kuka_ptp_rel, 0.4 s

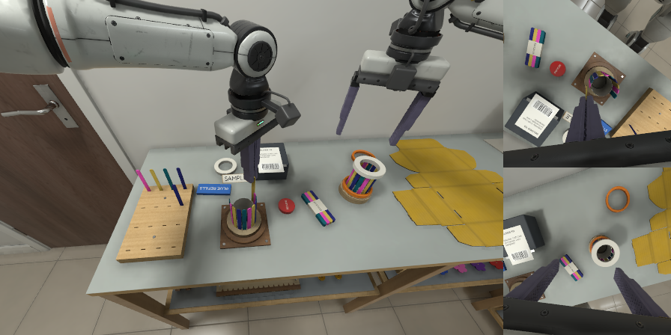R joints 113 51 -100 85 -76 99 -119, 501 -319 1047, 0 0 -100, -45 -89 0, 108. L joints 113 2 -108 79 117 -79 -67, 453 -38 984, 0 0 -100, -68 74 0, 1. Torso joints 350. Base. Camera 150 -8 1321, 70 -7 -72, -11 -99 0

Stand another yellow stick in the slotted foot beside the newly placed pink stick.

R: PTP_REL {A1 -0.05, A2 0.03, A3 -0.02, A4 0.09, A5 -0.03, A6 -0.08, A7 0.05}
L: PTP_REL {A1 -0.93, A2 0.24, A3 -0.79, A4 1.18, A5 -0.95, A6 1.45, A7 0.71}
L: GRIP(0.0)
